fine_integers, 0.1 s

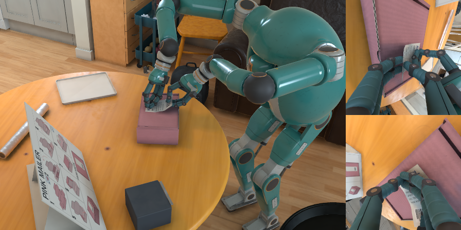R 578 -129 91, 44 17 -88, -82 -32 -47, 0, tips 0 -8 145, 12 1 145, -12 2 145. L 501 -91 107, 59 -32 -74, 65 -36 67, 0, tips 0 8 145, 12 -7 147, -12 -8 146. Base. Camera 1098 989 970, -39 -69 -60, -88 46 4
57773,-12873,9142,-22387,15276,-3848,0,0,-793,14532,1152,95,14527,-1151,160,14537,50120,-9124,10683,21215,12511,4865,0,0,826,14520,1152,-673,14675,-1151,-777,14606,0,0,0

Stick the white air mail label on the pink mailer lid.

57534,-12661,8741,-22411,15287,-3802,23,0,-612,14466,1151,198,14590,-1152,271,14579,50138,-9119,10694,21219,12507,4866,8,0,710,14397,1151,-423,14550,-1152,-683,14578,1,-2,2
